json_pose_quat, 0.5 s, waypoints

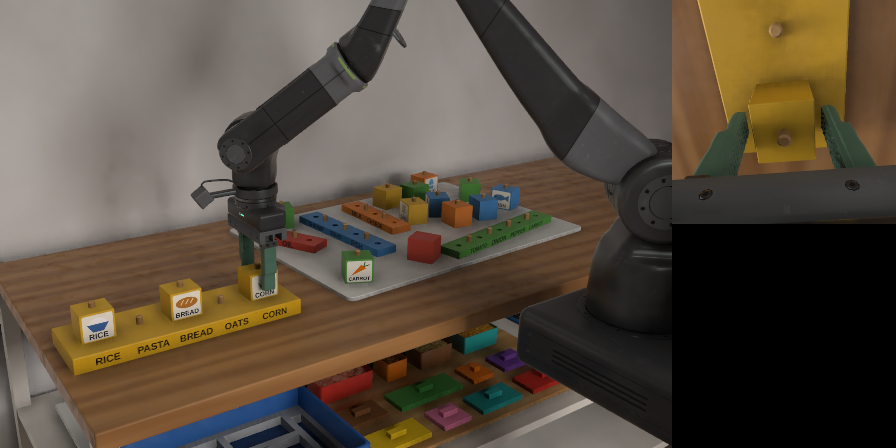R 493 377 58, 0 0 -100, 100 0 0, 59. Base. Camera -518 902 541, 79 -52 -33, -55 -83 1
{"arm": {"position": [0.493, 0.377, 0.058], "rotation": [0.001, 0.708, 0.706, -0.002], "gripper": 0.059}, "base": [0.000, 0.000, 0.000]}

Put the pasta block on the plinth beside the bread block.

{"arm": {"position": [0.498, 0.371, 0.098], "gripper": 0.060}}
